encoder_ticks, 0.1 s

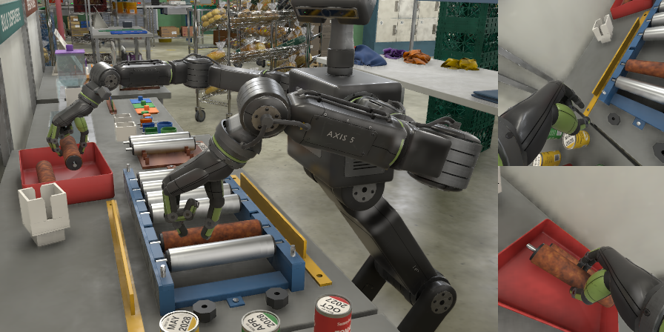R joints 98 44 -95 68 82 -56 21, 668 -303 1038, 4 0 -100, 99 10 4, 38, tips 16 20 125, 24 73 125, 6 73 125, -10 43 56, -22 42 51. L joints 119 78 -101 86 108 -72 -21, 482 442 1114, 0 0 -100, -87 49 0, 10, tips 15 -29 124, 15 -64 125, 6 -44 74, -10 -41 66, -22 -39 60. Torso joints 425. Base. Camera 623 1147 1457, -29 -90 -32, -95 31 0
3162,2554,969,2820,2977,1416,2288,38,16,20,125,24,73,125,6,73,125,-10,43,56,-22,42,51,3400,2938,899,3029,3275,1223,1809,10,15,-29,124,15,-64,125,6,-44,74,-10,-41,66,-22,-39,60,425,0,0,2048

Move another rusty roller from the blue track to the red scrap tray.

3158,2557,969,2822,2976,1420,2287,23,18,43,119,23,61,123,6,64,122,-10,43,56,-21,41,51,3400,2939,899,3030,3275,1223,1809,10,15,-29,124,15,-65,125,6,-44,74,-10,-41,65,-21,-39,60,425,0,0,2048
